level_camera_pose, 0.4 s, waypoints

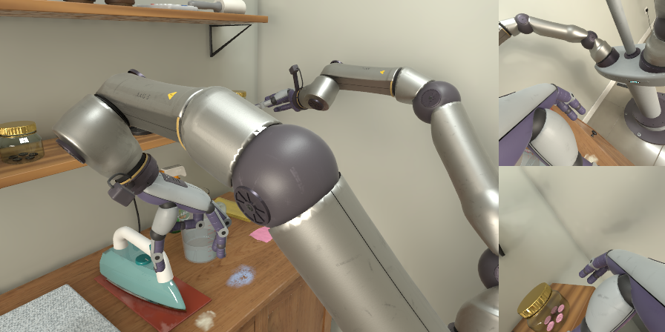R 47 202 1172, -86 34 37, 39 0 92, 97, tips 17 -6 137, 28 108 138, 5 108 138, -11 30 88. L -97 334 507, 0 100 2, -89 1 -45, 84, tips 17 -1 137, 27 -101 138, 5 -102 138, -11 -30 88. Camera 603, 0 33 94, 100 0 0
R512551543414534537539500592097t500500500i500500500m500500500r500500500 L476584377500600502411501455084t500500500i500500500m500500500r500500500

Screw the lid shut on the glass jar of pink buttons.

R518550540414535536539500592098m500499500r500501500 Lt500501500
